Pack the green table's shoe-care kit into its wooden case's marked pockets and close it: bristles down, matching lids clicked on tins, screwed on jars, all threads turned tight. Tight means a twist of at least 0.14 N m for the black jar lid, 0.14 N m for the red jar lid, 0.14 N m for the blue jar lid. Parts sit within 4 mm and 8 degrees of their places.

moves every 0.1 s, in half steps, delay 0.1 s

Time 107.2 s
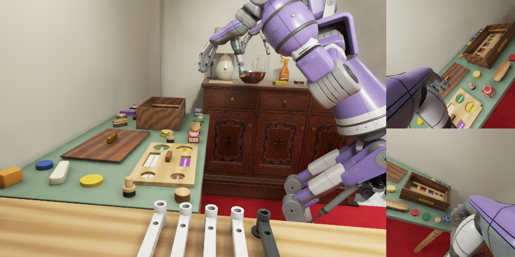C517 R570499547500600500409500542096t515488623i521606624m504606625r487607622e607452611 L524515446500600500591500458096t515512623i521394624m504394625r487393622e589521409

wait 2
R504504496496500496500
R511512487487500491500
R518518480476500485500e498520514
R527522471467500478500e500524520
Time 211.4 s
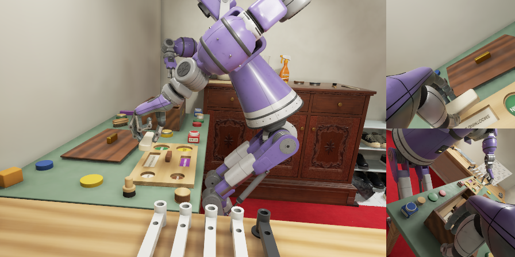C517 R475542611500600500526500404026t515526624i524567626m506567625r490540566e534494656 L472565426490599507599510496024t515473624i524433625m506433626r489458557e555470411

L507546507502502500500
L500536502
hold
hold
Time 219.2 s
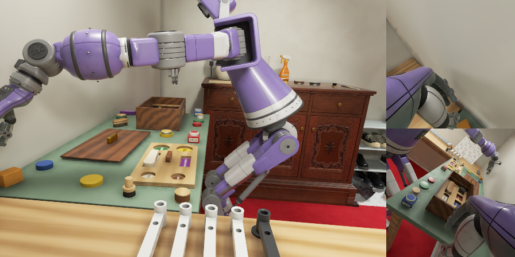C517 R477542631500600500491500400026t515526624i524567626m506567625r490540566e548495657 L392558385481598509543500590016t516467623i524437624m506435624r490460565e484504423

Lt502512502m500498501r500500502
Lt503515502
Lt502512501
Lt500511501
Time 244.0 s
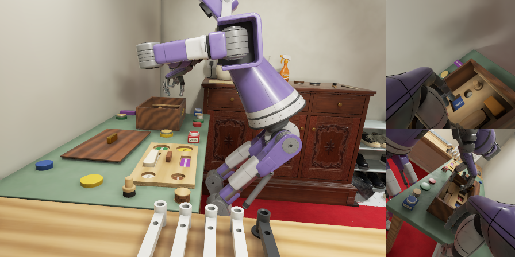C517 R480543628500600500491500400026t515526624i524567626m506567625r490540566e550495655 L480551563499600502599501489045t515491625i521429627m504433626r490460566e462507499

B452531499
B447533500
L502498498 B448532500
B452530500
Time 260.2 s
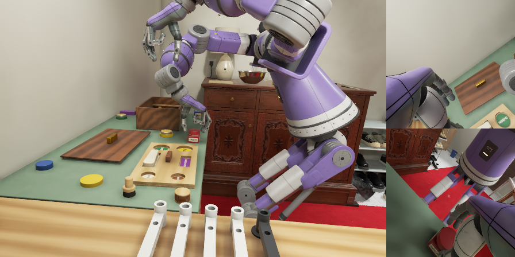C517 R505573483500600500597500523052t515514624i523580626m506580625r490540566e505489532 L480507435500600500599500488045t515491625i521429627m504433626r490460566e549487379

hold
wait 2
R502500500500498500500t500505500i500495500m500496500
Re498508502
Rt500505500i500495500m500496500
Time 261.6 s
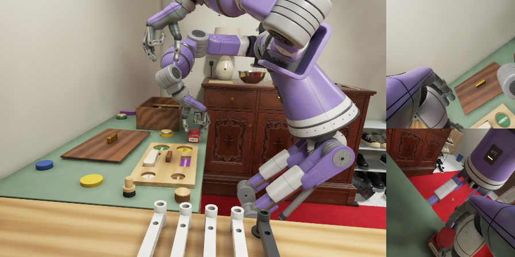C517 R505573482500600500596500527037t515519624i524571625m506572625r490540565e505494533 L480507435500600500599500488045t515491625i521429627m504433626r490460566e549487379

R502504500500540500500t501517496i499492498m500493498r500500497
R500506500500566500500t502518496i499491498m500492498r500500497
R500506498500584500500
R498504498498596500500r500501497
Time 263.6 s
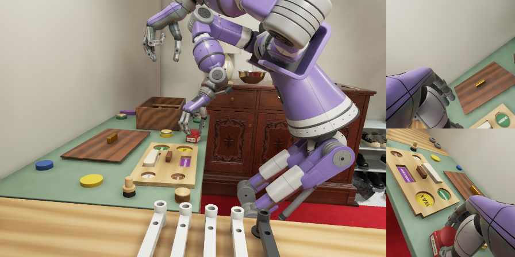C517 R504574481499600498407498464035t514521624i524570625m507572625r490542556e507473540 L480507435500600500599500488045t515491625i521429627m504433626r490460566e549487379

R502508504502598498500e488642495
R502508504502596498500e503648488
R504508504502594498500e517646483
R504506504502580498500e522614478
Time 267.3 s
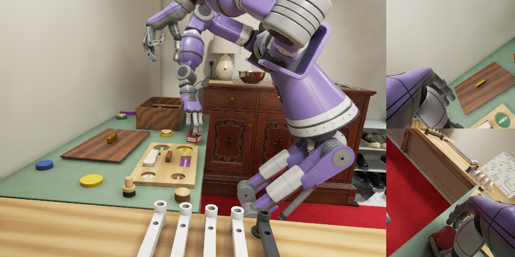C517 R505574482500600500524500403051t515514625i524579625m507580625r490541566e509465544 L480508435500600500599500488045t515491625i521429627m504433626r490460566e549487379

hold
hold
R500500498t500505500i499495500m500495500
Re497508508
Rt500505500i500495500m500495500
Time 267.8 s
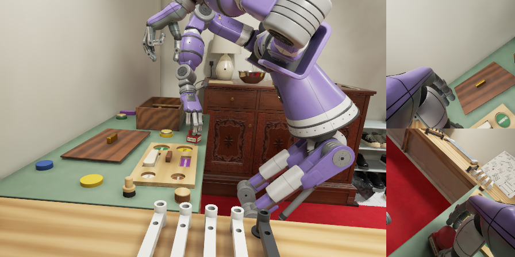C517 R505574482500600500523500403046t515516625i524577625m507577625r490541566e509465544 L480507435500600500599500488045t515491625i521429627m504433626r490460566e549487379

Rt500505500i500495500m500495500
Rt500504500i500495500m500495500
Rt500499500i500499500m500495500
Rt500506499i500497499m500498499
Rt501518496i499493498m500494498r500500498
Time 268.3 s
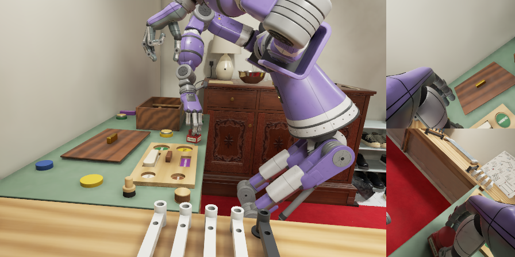C517 R505574482500600500523500403039t515518625i524572626m507571626r490541566e509465545 L480507435500600500599500488045t515491625i521429627m504433626r490460566e549487379

R500504500t502528492i499488497m499490496r500500497
R502506500500504500500t503528492i498487497m499488496
R500506500500520500500i498485497m499487496r500500497
R500504498498540500500m500487496r500500497
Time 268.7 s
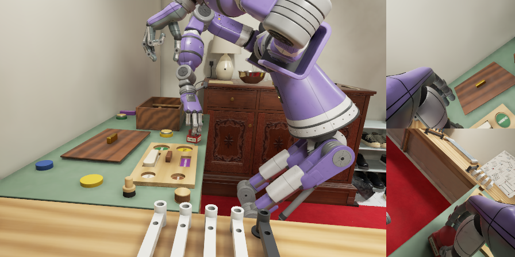C517 R505574482500600500522500403035t515522624i524572625m506572625r490541563e509466545 L480507435500600500599500488045t515491625i521429627m504433626r490460566e549487379

R500504498500564500500
R500506500500584500500t502527492r500501497e484584594
R500506502500592500500e488616595
R498506504500594500500
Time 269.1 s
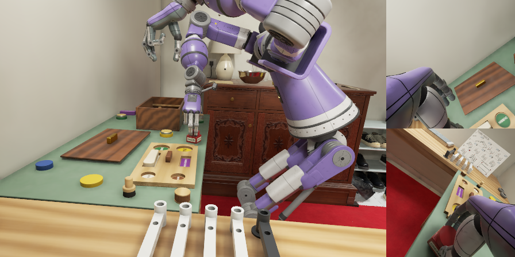C517 R505574481500600500481499402035t515521624i524571625m506571625r490541560e507475559 L480507435500600500599500488045t515491625i521429627m504433626r490460566e549487379

R498506504500596498500r500501498
R498506502500598500500e495602486
R500508502502594500500
R500508502502596500500
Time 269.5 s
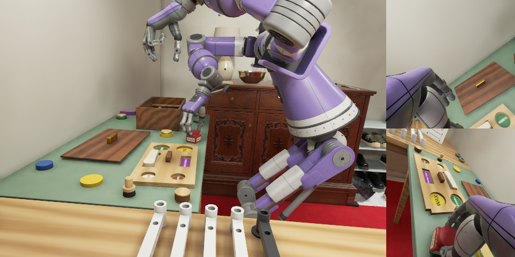C517 R505574482500600499423499436035t514521624i524571625m506571625r490542557e505497566 L480507435500600500599500488045t515491625i521429627m504433626r490460566e549487379

R500510502502596500500e500562424
R500510502502594500500e506558421
R500510502502596500500e514570425
R500510502502592500500e525590438
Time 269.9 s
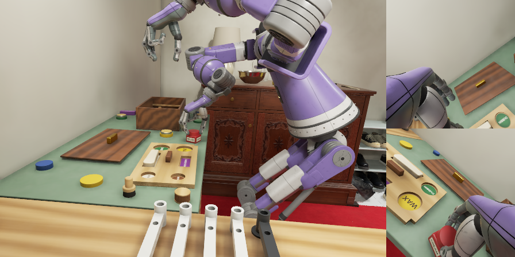C517 R505575482500600499400500498035t514521624i524571625m506571625r490543557e505510552 L480507435500600500599500488045t515491625i521429627m504433626r490460566e549487379

R502510502502576498500e518552446
R504510502502554498500t505527492r500501499e504502455
R502508502502520500500e498488480
R502506500500492500500e500502506
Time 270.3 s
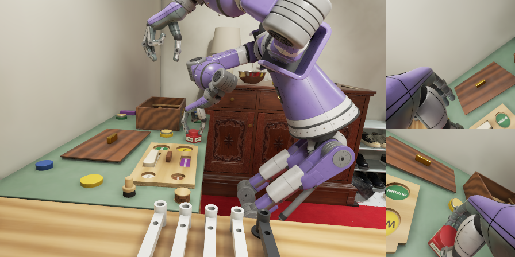C517 R505575482500600499413500550034t513521624i524571625m506571625r490543556e508519541 L480507435500600500599500488045t515491625i521429627m504433626r490460566e549487379

R500508500500486498500
R500508500
hold
hold
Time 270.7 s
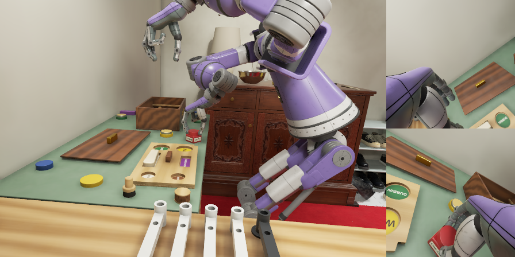C517 R505575482500600500411500546034t515521624i524571625m506571625r490543556e507519542 L480507436500600500599500488045t515491625i521429627m504433626r490460566e549487379

R500476500e494480498
R500440500e486446497
R498408502e480410498
R497394506500500500500e482398501
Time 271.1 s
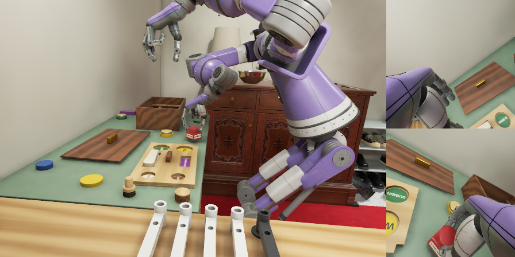C517 R505569482500600500411500546035t515521624i524571626m506571625r490543556e506514542 L480507435500600500599500488045t515491625i521429627m504433626r490460566e549487379

R484398521500506500500e488406521
R467410543498512500500e494408545
R449438566496522500500e500408568
R440464581496532500500e506410576
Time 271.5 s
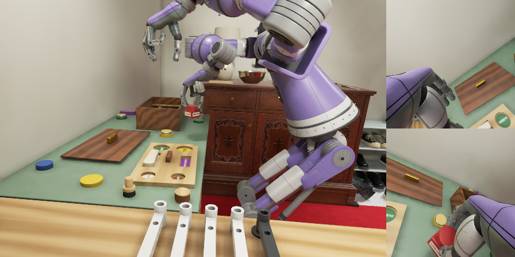C517 R501549487499600499413500549035t515521624i524571626m506571625r490543556e503494546 L480507435500600500599500488045t515491625i521429627m504433626r490460566e549487379

R433484588496536500500e516418571
R429494590494536500500e520438573
R429498592494532502500e518474575
R431500592496532502500e516498571
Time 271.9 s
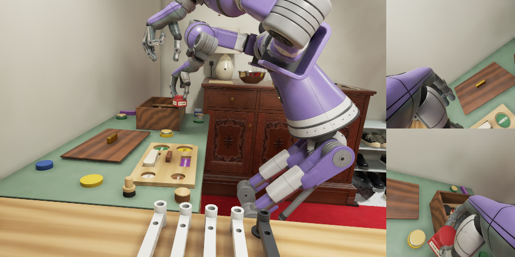C517 R486544507498600494429503571035t515521624i524571626m506571625r490543556e507478566 L480508435500600500599500488045t515491625i521429627m504433626r490460566e549487379

R431500592496532502500
R431502592496534502500
R433502590496534504500
R435506588496534504500
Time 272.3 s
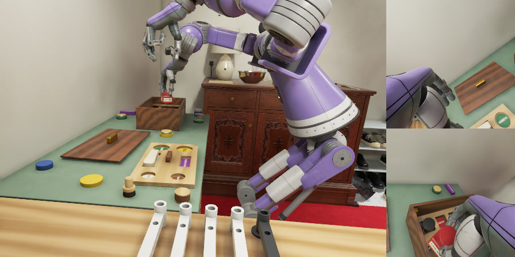C517 R474544524496600492445504584035t515521624i524571626m506571625r490543556e510479576 L480507435500600500599500488045t515491625i521429627m504433626r490460566e549487379

R442518577496532504500e510512529
R453532562496530502500
R465542543498518502500
R476548530
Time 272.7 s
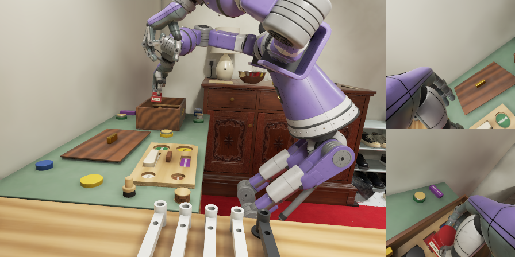C517 R461548540492599491466506594035t515521624i524571626m506571625r490543556e512482583 L480507435500600500599500488045t515491625i521429627m504433626r490460566e549487379

R488554519
R493558511
R496556502
R498550500
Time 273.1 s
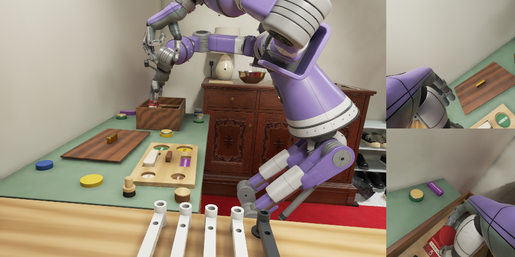C517 R458559545491599491469506595035t515521624i524571626m506571625r490543556e512489584 L480507435500600500599500488045t515491625i521429627m504433626r490460566e549487379

R502530500
hold
hold
Rt502527493i498485496
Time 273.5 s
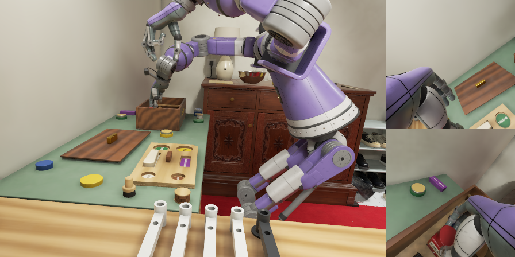C517 R458566545491599491469506595035t515521624i524571626m506571625r490543556e511493583 L480507435500600500599500488045t515491625i521429627m504433626r490460566e549487379

hold
R500502500502502500500
R502506500502504502500
R502510500
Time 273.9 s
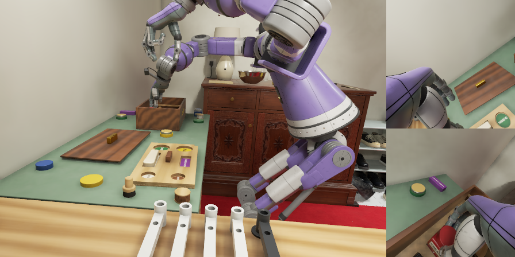C517 R458566545491599491469505595035t515521624i524571626m506571625r490543556e511493583 L480507435500600500599500488045t515491625i521429627m504433626r490460566e549487379

R502510500502500500500
R502506502
R504502504
R504502506
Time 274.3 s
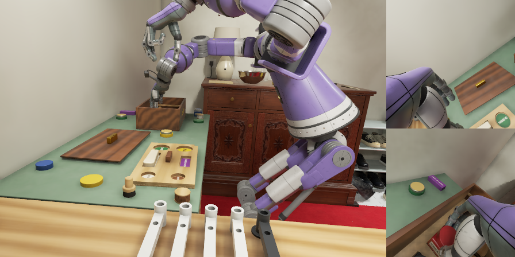C517 R458568545490599493470504595035t515521624i524571626m506571625r490543556e511494582 L480507435500600500599500488045t515491625i521429627m504433626r490460566e549487379

R504502504
R502502502
R502504500
R500506500502500498500
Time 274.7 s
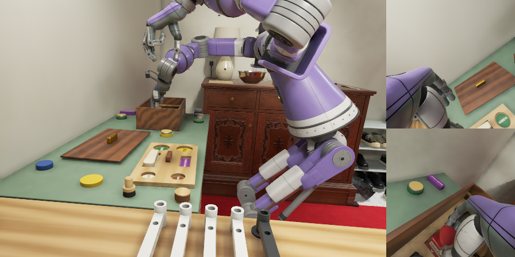C517 R459568546490599493470504595035t515521624i524571626m506571625r490543556e511494583 L480507435500600500599500488045t515491625i521429627m504433626r490460566e549487379

R498506498504500496500
R496502494505500494500
R494502495507500491500
R494500495509500491500
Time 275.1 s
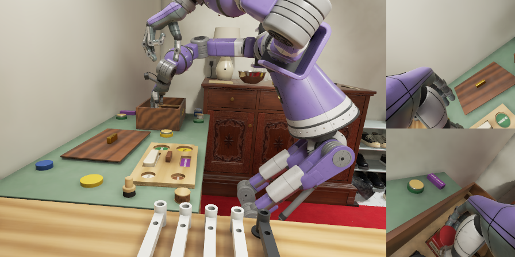C517 R459570545493600495470503595035t515521624i524571625m506571625r490543556e510495581 L480507435500600500599500488045t515491625i521429627m504433626r490460566e549487379

R496502494507500491500
R498500496
R498500498
hold
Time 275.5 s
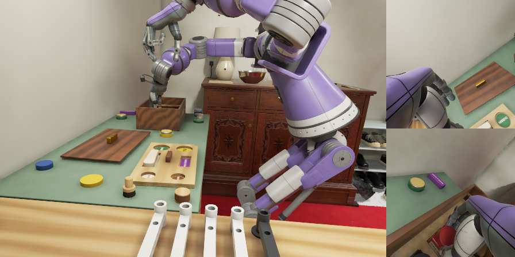C517 R458570544498600500470500596035t515521624i524571625m506571625r490543556e508496577 L480507435500600500599500488045t515491625i521429627m504433626r490460566e549487379

Rt501527492m501489497
hold
R500504500
R500510500
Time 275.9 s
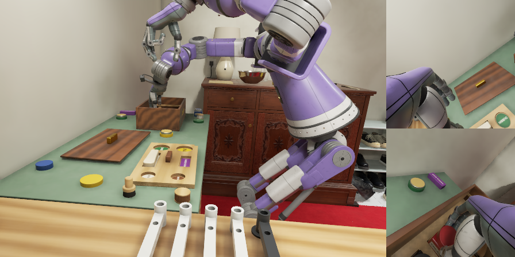C517 R458570545498600500471500596035t514521624i524571626m507571625r490543556e508496577 L480507435500600500599500488045t515491625i521429627m504433626r490460566e549487379

R500514500
R500514498500502500500
R500510498500508500500
R500504498500518500500
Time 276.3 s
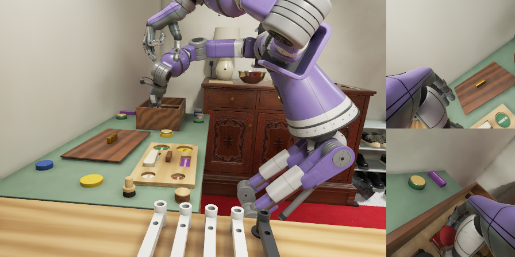C517 R458572545498600500472500596035t513521624i524571625m507571625r490543556e508497576 L480507435500600500599500488045t515491625i521429627m504433626r490460566e549487379

R500504500500530500500t504527493m499487496
R500504500500540500500
R500504500500544498500t506527493
R502504500500546498500e493512468
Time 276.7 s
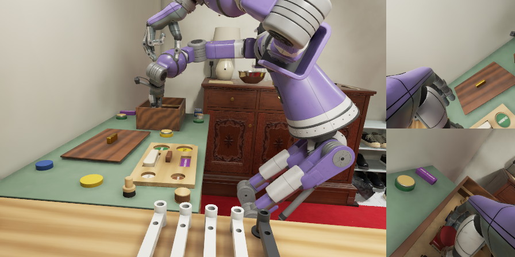C517 R457572545498600501494499600034t511522624i524570625m506572625r490543556e507500572 L480507435500600500599500488045t515491625i521429627m504433626r490460566e549487379

R502504500500546500500t509527492
R502504498500544500500
R502504498498546500500
R502504498498546500500
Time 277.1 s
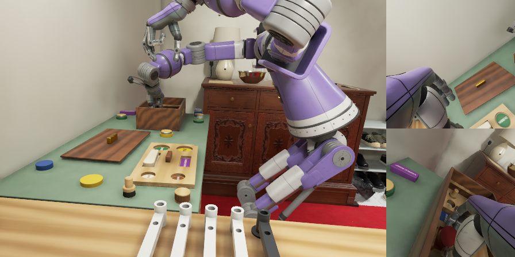C517 R457572545499600501525499597034t511522624i524570625m507572625r490543556e505502566 L480507435500600500599500488045t515491625i521429627m504433626r490460566e549487379

R502504500500536500500t511527493i497485496
R502504498500528498500
Rt516527492m499486495
R502502498498508500500
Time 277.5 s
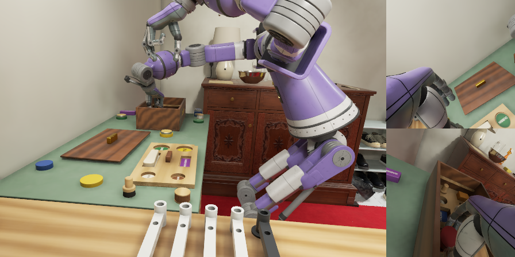C517 R457573545499600501546499589034t508522624i525570625m507572626r490543556e505505561 L480507435500600500599500488045t515491625i521429627m504433626r490460566e549487379

Rt518527492
hold
Rt514521495i497488497m499489497
Rt505507499i499496499m499496499
R498500500500502500500t499500500i500501500m500501500
Rt500499500i500501500m500501500
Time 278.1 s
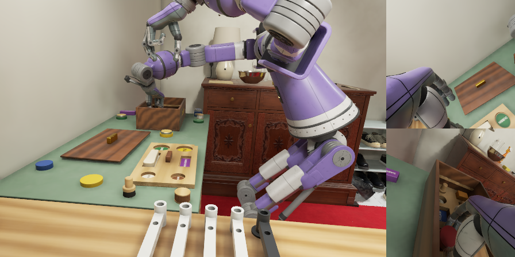C517 R458573545499600501547500588035t508522624i525571625m507573625r490543556e505505561 L480507435500600500599500488045t515491625i521429627m504433626r490460566e549487379

R500500500500504500500t500498500i500501500m500502500
R500498498t501498500i500502500m500502500
R502492498t502494500i500505500m500505500r500499502
R504472500t505493501i499508500m499507500r500499505
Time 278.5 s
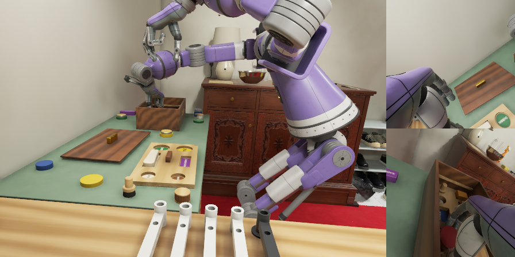C517 R457572545499600501548500588040t507519624i525573625m507575626r490543556e505505561 L480507435500600500599500488045t515491625i521429627m504433626r490460566e549487379

R510448501t505495501i499506500m499504500r500499505e500456520
R526426498t505498501i499503500m499501500r500499505e500422526
R542414497t503500500i499500500r500499505e507404534
R546424496r500498504e510414527
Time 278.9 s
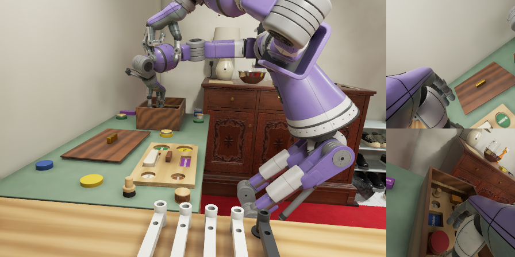C517 R460563544498600501548500588052t513513625i524580625m506581626r490542561e505496565 L480507435500600500599500488045t515491625i521429627m504433626r490460566e549487379

R538442499r500499503e509430517
R520468500e508456505
Re502484500
hold
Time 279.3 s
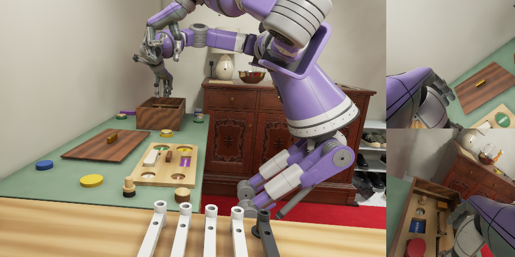C517 R467550544498600501548500588052t514514624i524580626m506580626r490540566e507482569 L480508435500600500599500488045t515491625i521429627m504433626r490460566e549487379

hold
hold
B502502500
B503506500
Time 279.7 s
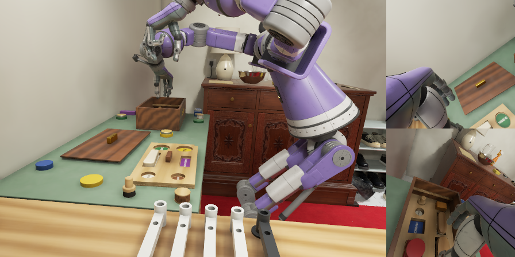C517 R467550544499600501548500587052t514513624i524580626m506580626r490540566e507482569 L480507435500600500599500488045t515491625i521429627m504433626r490460566e549487379

B506511500
B508516501
B510521501
B512525501
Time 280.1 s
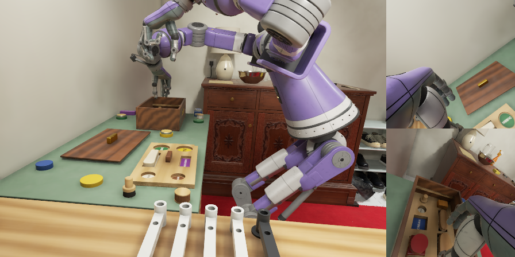C517 R465550540499600501548500588052t514513624i524580626m506580626r490540566e504482565 L478507432500600500599500488045t515491625i521429627m504433626r490460566e547487375

R500500498 B514528501
B515531501
B516533501
B518536501
